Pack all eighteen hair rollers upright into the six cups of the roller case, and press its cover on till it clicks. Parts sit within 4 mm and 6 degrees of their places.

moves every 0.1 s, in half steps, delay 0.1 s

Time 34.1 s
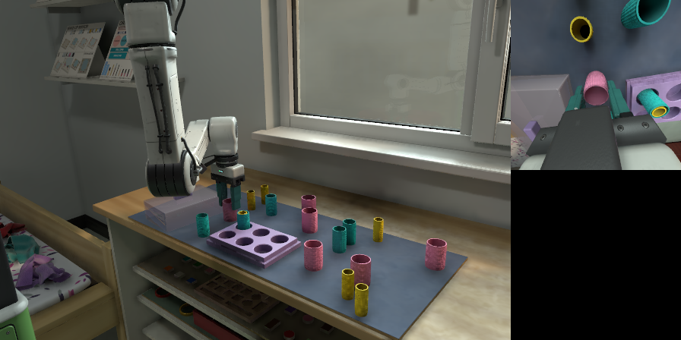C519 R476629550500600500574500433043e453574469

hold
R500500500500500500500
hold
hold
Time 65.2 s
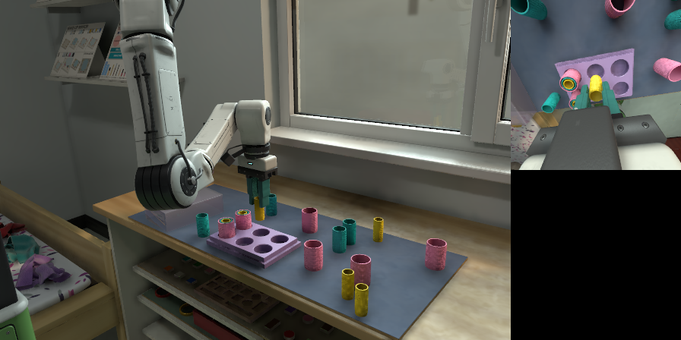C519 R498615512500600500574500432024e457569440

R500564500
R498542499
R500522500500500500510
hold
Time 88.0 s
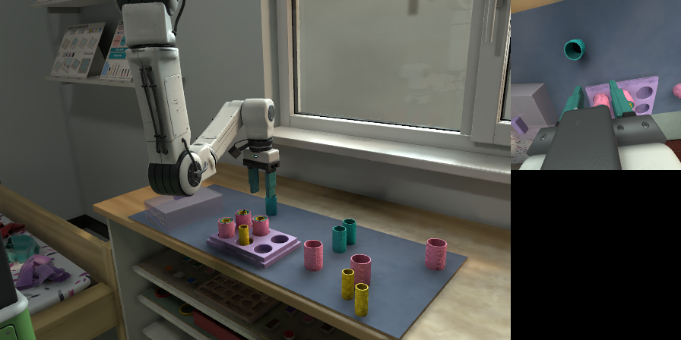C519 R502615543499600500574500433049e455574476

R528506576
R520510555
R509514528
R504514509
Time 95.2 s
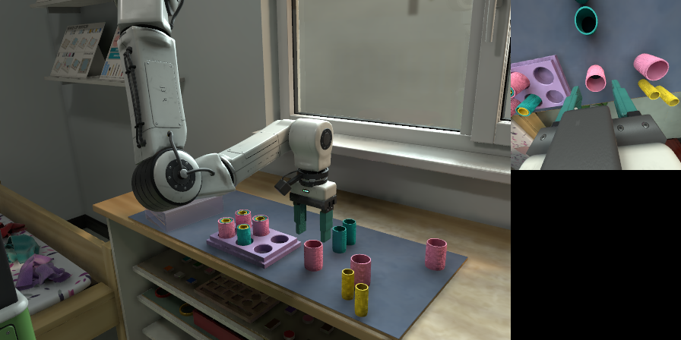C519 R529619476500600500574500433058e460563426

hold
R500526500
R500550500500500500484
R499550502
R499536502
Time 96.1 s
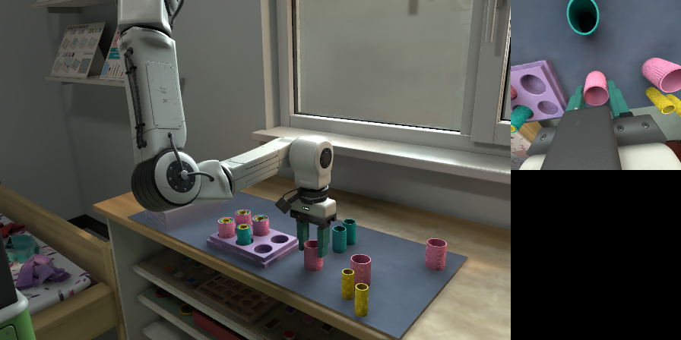C519 R529629476500600500574500433043e460564427

hold
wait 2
R497468501
R494434503
R477418512e496494486
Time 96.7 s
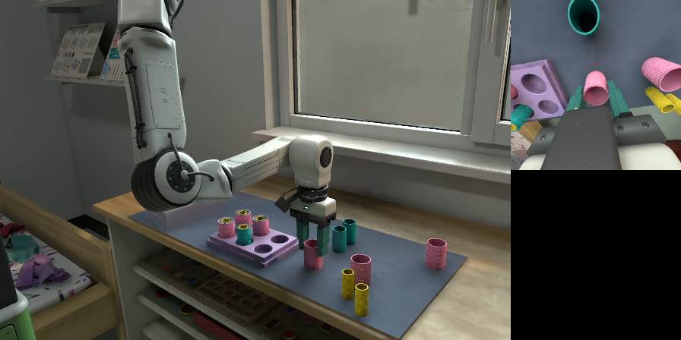C519 R529627476500600500574500433043e459564427

R456418525
R432434539
R417454549
R409474552
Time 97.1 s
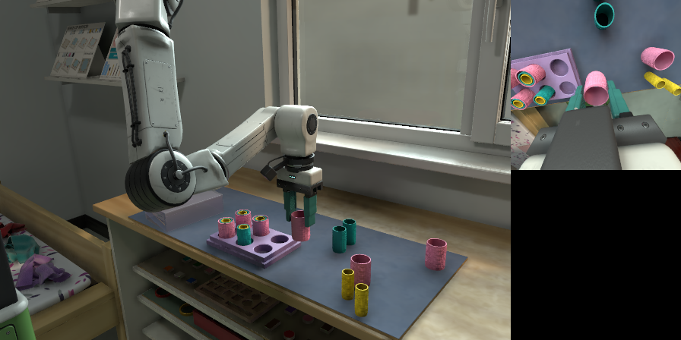C519 R520610481501600500574500433043e457563425

R405488554e484496491
R404496556e491496492
R407500555
R423506544
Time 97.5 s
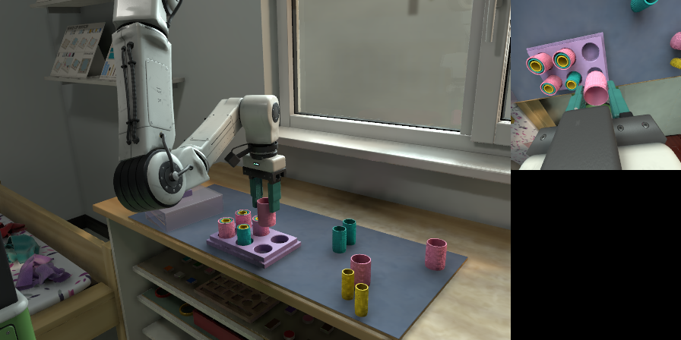C519 R500606493500600500574500433043e454562423

R445512533
R471514518
R490514506
hold
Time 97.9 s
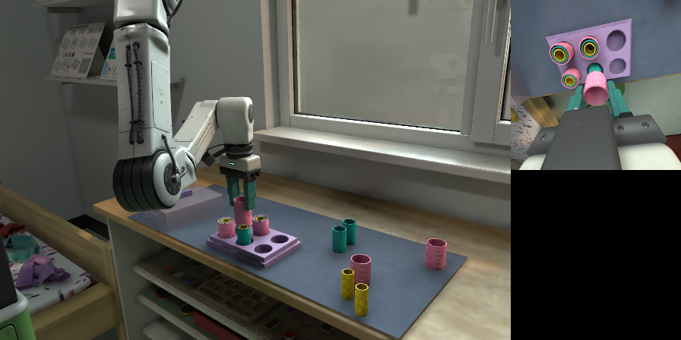C519 R488609500500600500574500433043e452563424

hold
R500500500
hold
R500502500
R500510500
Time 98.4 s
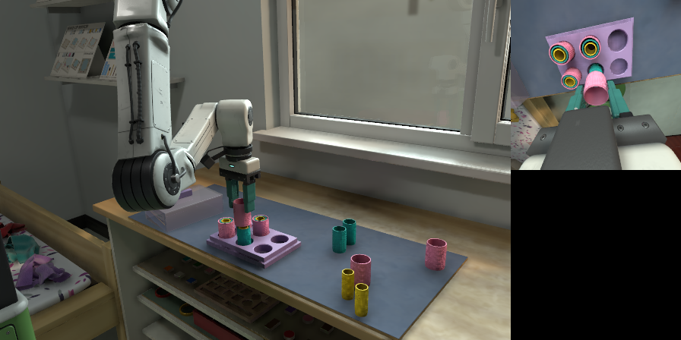C519 R487610500500600500574500433043e452563424

R500522500
R500536500
R500546500
R501550498
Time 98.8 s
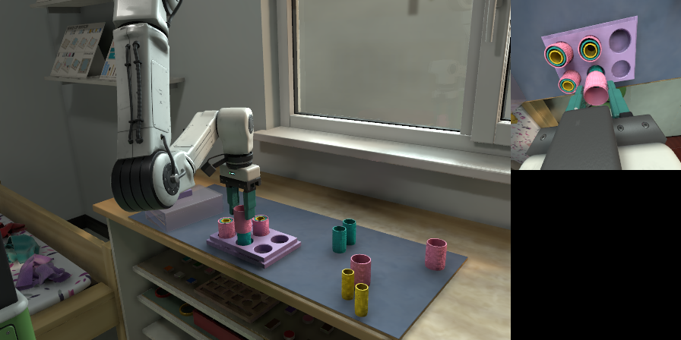C519 R487616500500600500574500433043e452563424

R501548498e506498494
R500540500
R500530500
R500518500
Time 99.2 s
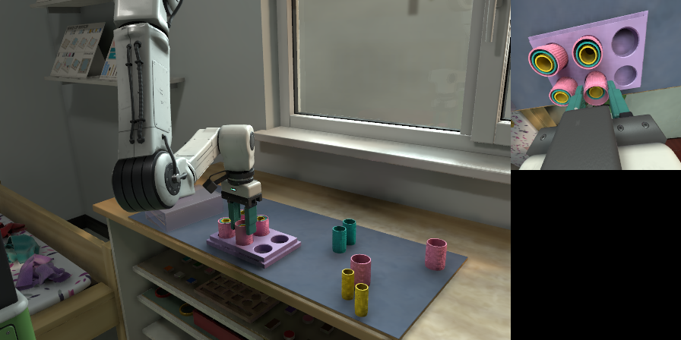C519 R488625500500600500574500433043e452563423

R500508500501500498510
R499502502501500498509
hold
hold
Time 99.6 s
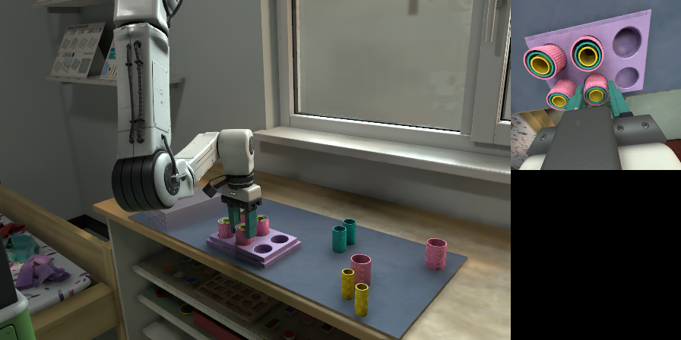C519 R487627500501600500574500433052e452562423

hold
hold
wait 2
R500466500
R506436494
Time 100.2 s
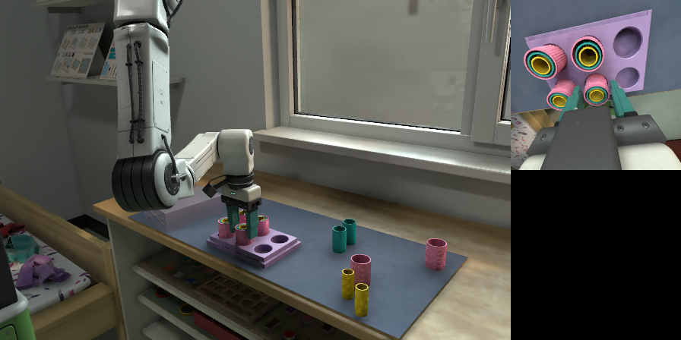C519 R487627500500600500574500433052e452562423

R528440470
R555462444499500502488
R572482426e504480468
R578494420
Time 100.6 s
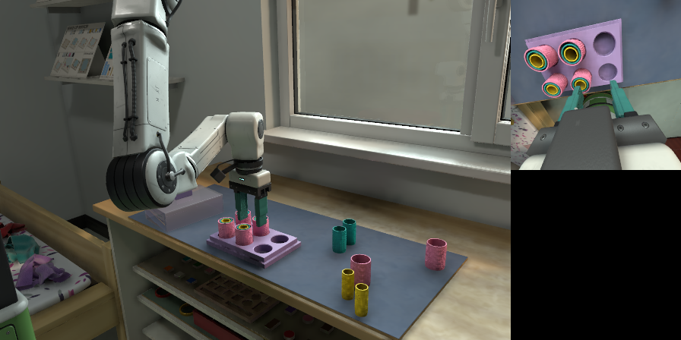C519 R495616492500600500574500433052e452561420

R580500419
R580500419
R581498417e513482477
R581498417e520482477
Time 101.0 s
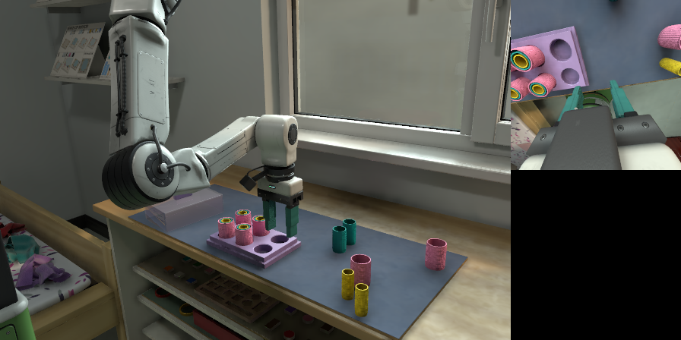C519 R513616475499600500574501433052e453557415

R580500419e524484482
R579500418
R580500419
R578502423
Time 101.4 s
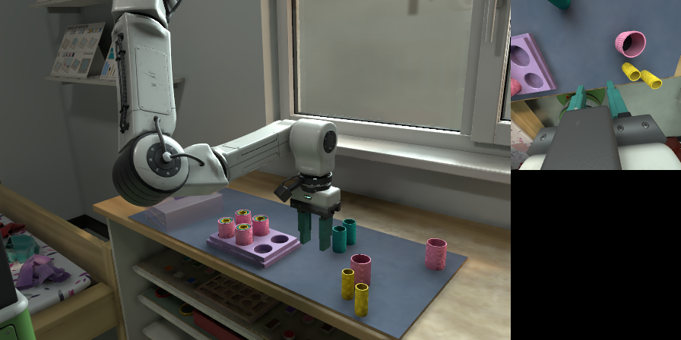C519 R530615457499600500574501433040e458554411

R564506435
R545510452
R524512474
R507512492
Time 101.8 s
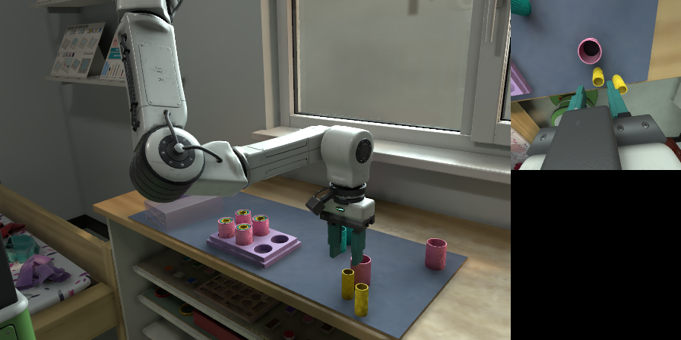C519 R542617445499600500574501433040e465551409

R500508500
hold
hold
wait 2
R500526500
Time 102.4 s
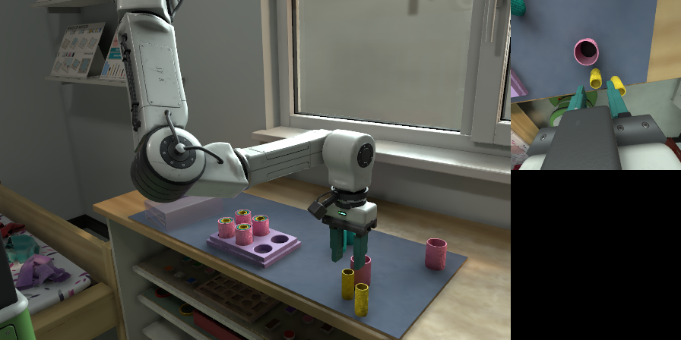C519 R542619444500600500574500433040e465551409

R500550500500500500484
R499550502
R499536502
R500518500
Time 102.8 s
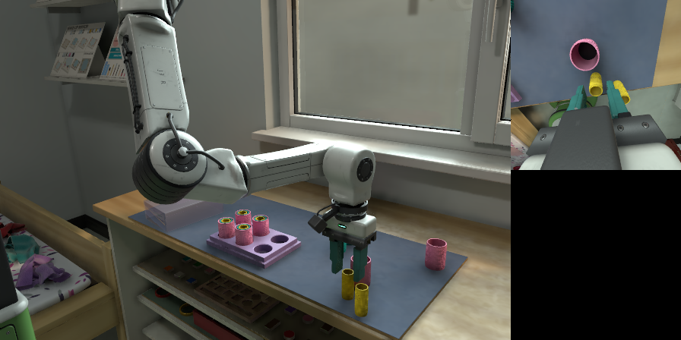C519 R542626445500600500574500433040e465553411

hold
R500500500500500500495
hold
hold
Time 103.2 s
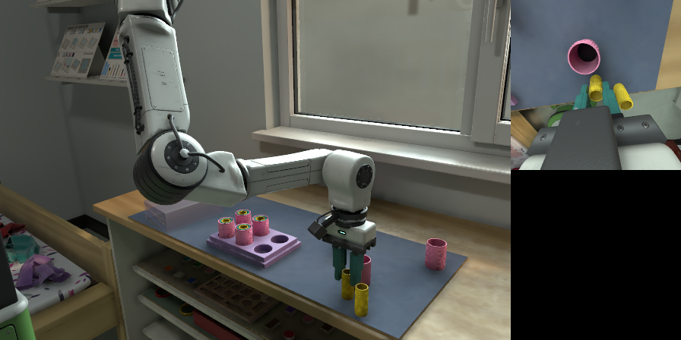C519 R542629445500600500574500433025e465554412

hold
R500472500
R497440505e498484478
R489422519
R478420538
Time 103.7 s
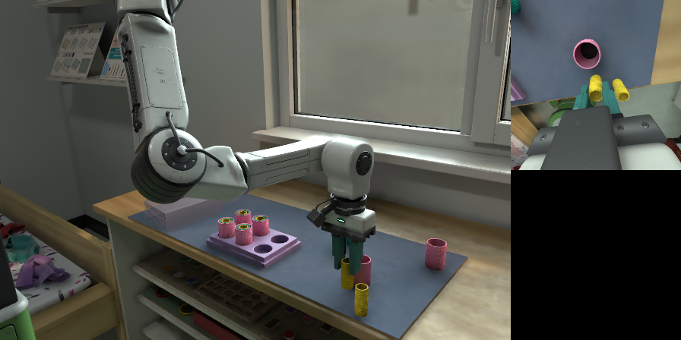C519 R542621445500600500574500433025e465552410

R467434559
R456452574
R453470584
R451484587
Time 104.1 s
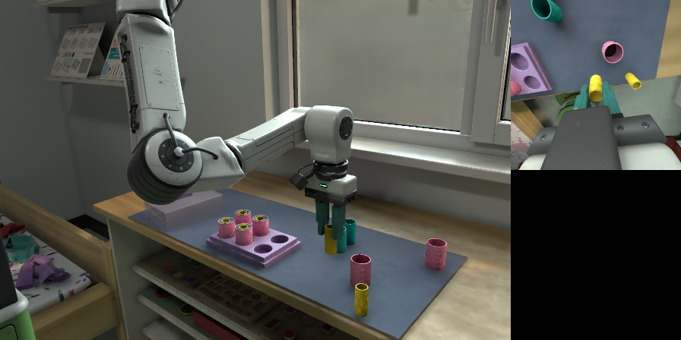C519 R534608459500600500574500433025e464553410

R450494589500498500500
R448498588
R448498588500500500500e505522535
R450500589e508522539
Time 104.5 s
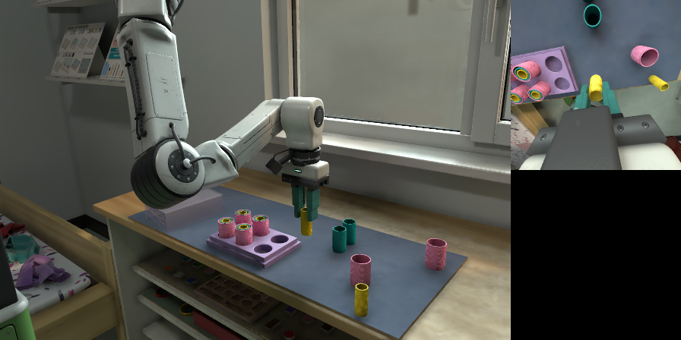C519 R522606480500600500574500433025e463559419

R450500589e508526546
R452502585e507526548
R461506570
R471512550
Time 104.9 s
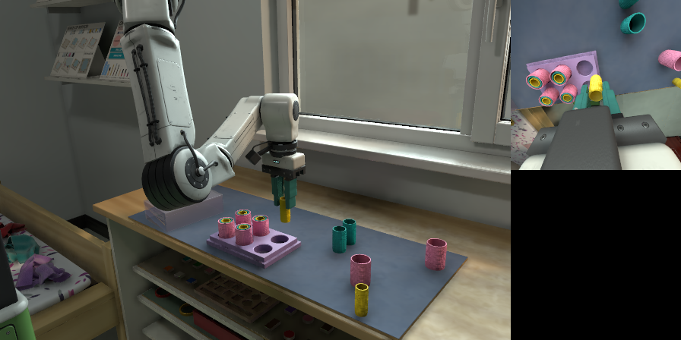C519 R513607496500600500574500433025e465563426

R485514526
R495514509
hold
hold
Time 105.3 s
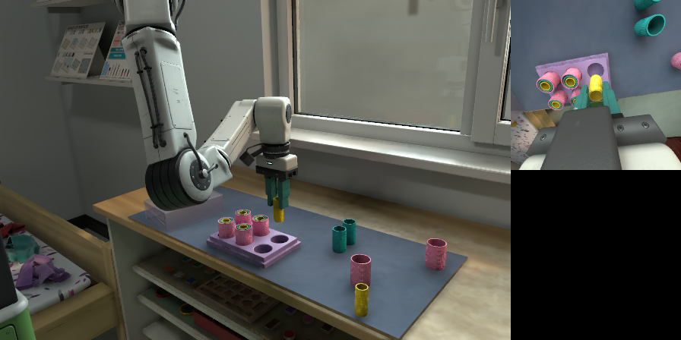C519 R510610501500600500574500433025e465565431

hold
R499534497
R499568497
R498576499e499496493
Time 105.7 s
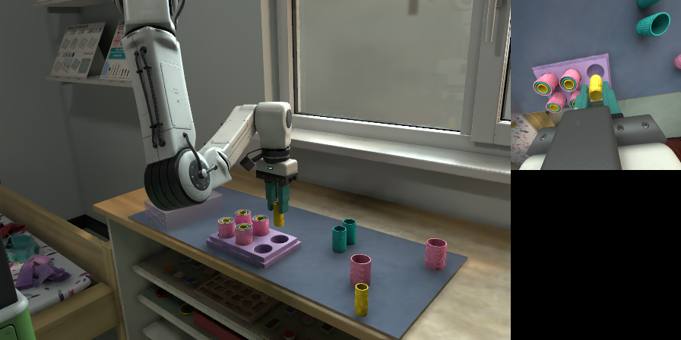C519 R510615501500600500574500433025e464565430

R500564500e501498494
R500542500e501498498
R500522500500500500510
R500508500500500500509
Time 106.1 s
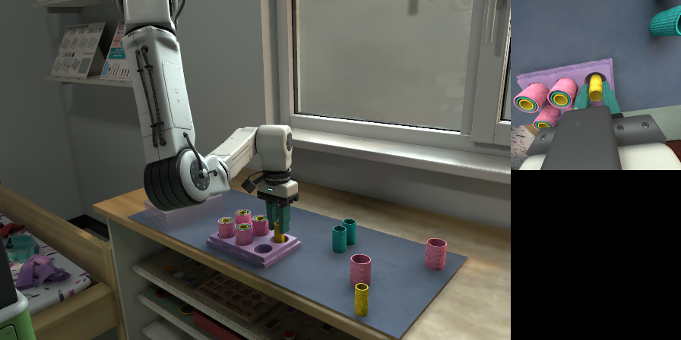C519 R510626501500600500574500433025e464565429

hold
hold
hold
hold
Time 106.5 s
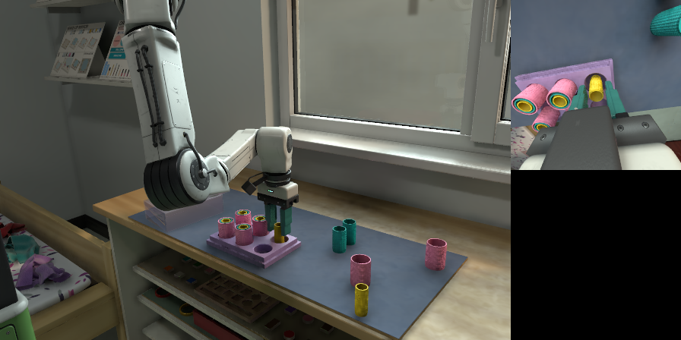C519 R510627501500600500574500433034e464565430

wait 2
R500472500
R504444500
R534442501
R567456503500500500515
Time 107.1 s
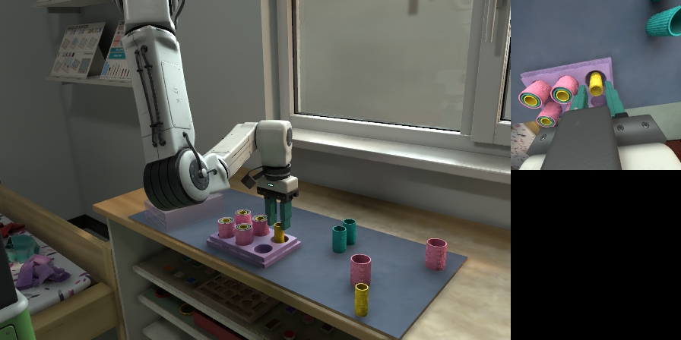C519 R510621501500600500574500433034e464565430

R587476508e530518556
R595492508e536516562
R597498507e541510562
R596500506e553500548
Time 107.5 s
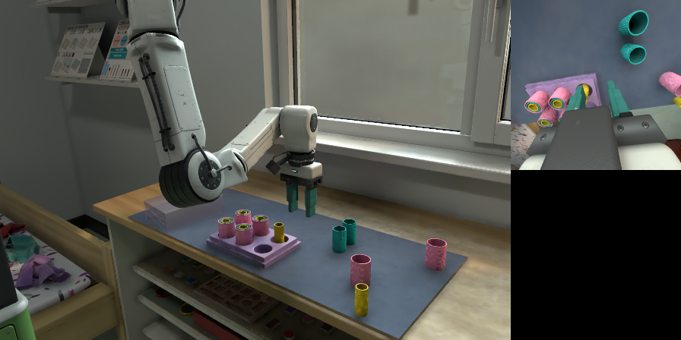C519 R528615502500600500574500433047e470568441

R596502506e572486527
R596504506
R581506507
R559510506
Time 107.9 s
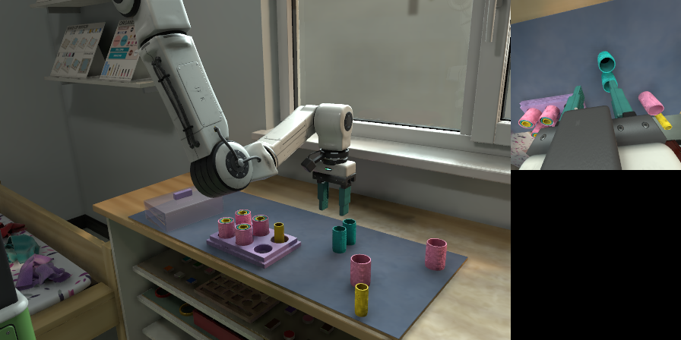C519 R548616503499600500574500433049e484566448

R533512503
R512512500
hold
R500502500
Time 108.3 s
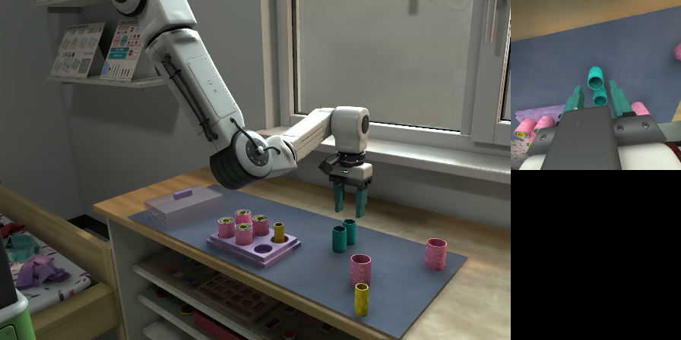C519 R556618504500600500574500433049e491563448

hold
hold
R500526500
R500550500500500500484
R499550502
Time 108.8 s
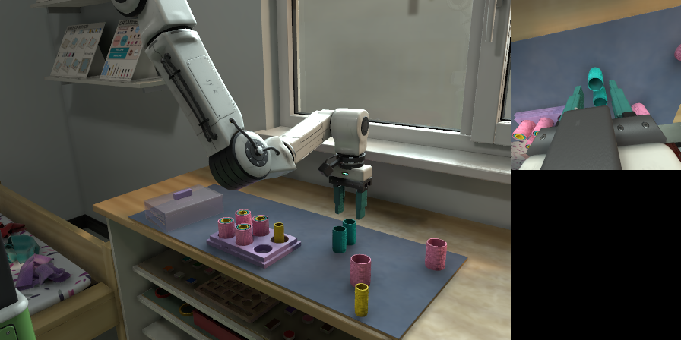C519 R556621504500600500574500433049e491563448

R500534500
R500518500
hold
hold
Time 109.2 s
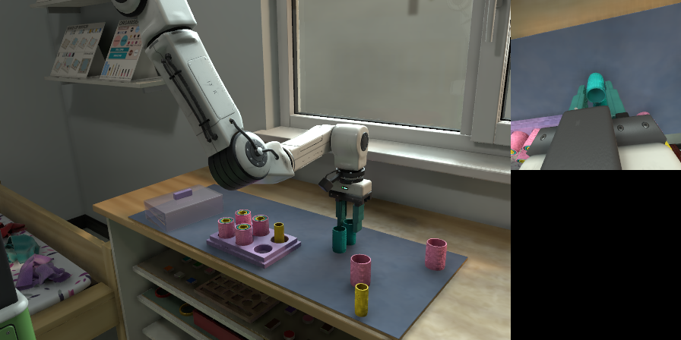C519 R556629504500600500574500433035e491563449

R500500500500500500495
hold
hold
hold
R500472500
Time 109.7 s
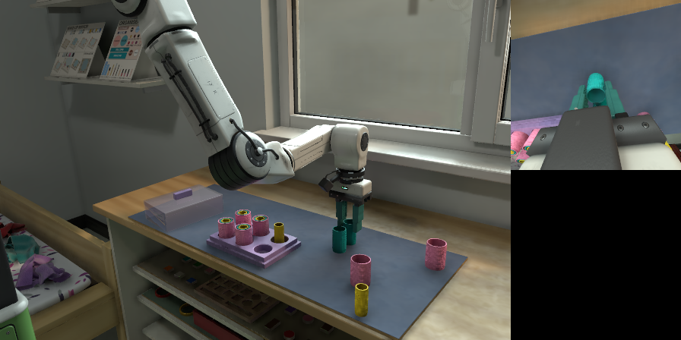C519 R556629504500600500574500433034e491563449

R500442500
R498418499e505496491
R491412500e504496493
R464426498e482506495
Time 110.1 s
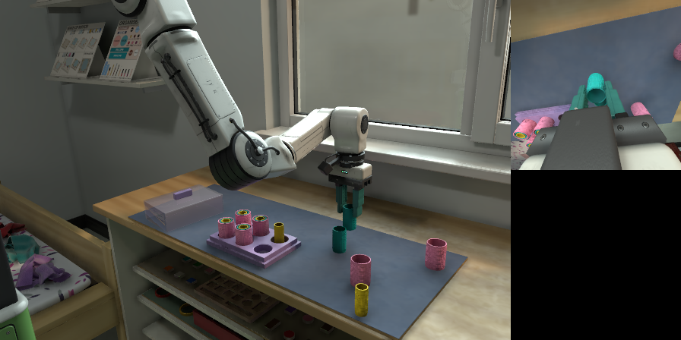C519 R555616504501600500574500433034e491563448

R437448494
R416474494e437524490
R407492493e448510462
R402498495e469490432
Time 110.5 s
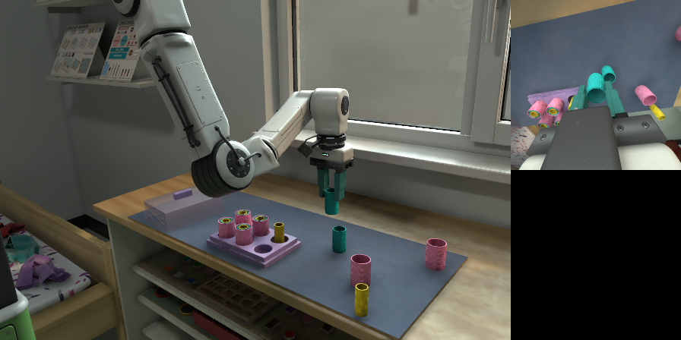C519 R542606503501600500574499433034e483566446

R398502493e477480427
R397504492e468486438
R401504492e463490452
R421508494e470492464
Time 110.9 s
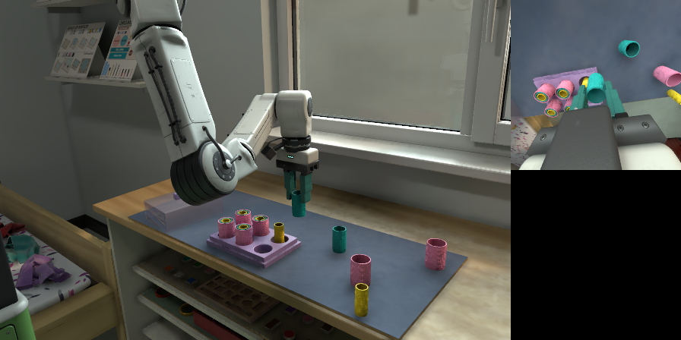C519 R520606502501600500574499433034e476563432

R442514497e480492475
R467516497
R487514499
hold
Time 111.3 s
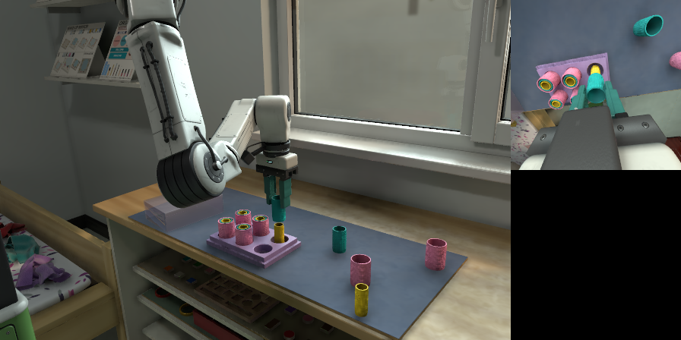C519 R510609501500600500574500433034e471562426

hold
hold
R500510500
R500524500
